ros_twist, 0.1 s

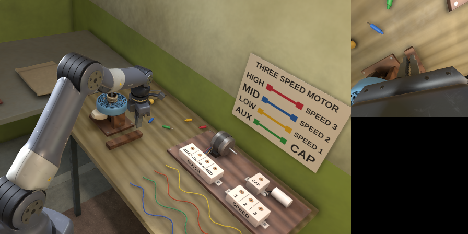R 594 -184 67, 2 -2 -100, -79 -61 -1, 7. Base. Camera -387 -394 869, 80 5 -60, 17 -98 14

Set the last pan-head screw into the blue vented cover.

twist: {linear: {x: 0.037, y: 0.067, z: 0.152}, angular: {x: 0.01, y: 0.03, z: -0.61}}
gripper: {position: 0.000}
cmd_vel: {linear: {x: 0.000, y: 0.000}, angular: {z: 0.00}}
